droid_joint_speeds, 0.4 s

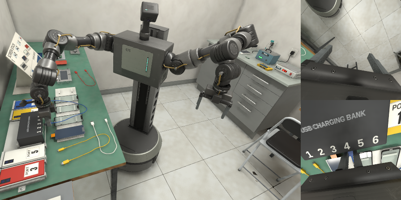R joints 104 14 -126 63 -66 27 3, 651 -226 45, 0 0 -100, -67 -75 0, 15. L joints -4 131 10 112 -76 39 122, 366 515 273, 0 0 -100, 0 100 0, 110. Torso joints 631. Base. Camera 1077 450 765, -76 -25 -60, -41 90 14

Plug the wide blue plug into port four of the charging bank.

[-0.02, -0.03, -0.05, -0.14, 0.01, 0.07, -0.09, 1.00, -0.01, 0.01, 0.01, 0.00, 0.00, 0.00, 0.01, 0.00, 0.000, 0.000, 0.000, 0.000]
